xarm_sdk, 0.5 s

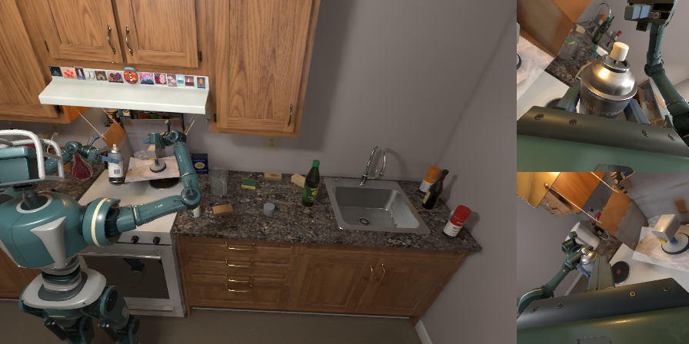R 515 -222 1376, 36 87 -34, 72 -49 -49, 0. L 479 -80 1276, 2 -95 -30, -90 -15 40, 66. Base. Camera -702 -744 2058, 83 -3 -56, 1 -100 6
right.set_servo_cartesian([515.1, -222.1, 1375.6, -124.6, -53.7, 6.5])
right.set_gripper_position(0)
left.set_servo_cartesian([478.7, -79.5, 1276.4, 126.6, -59.7, -31.5])
left.set_gripper_position(513)
base.move(0.0, 0.0, 0.0)

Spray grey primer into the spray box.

right.set_servo_cartesian([514.8, -222.2, 1375.5, -124.6, -53.8, 6.5])
left.set_servo_cartesian([497.5, -165.2, 1292.1, 115.8, -52.4, -27.8])
left.set_gripper_position(436)
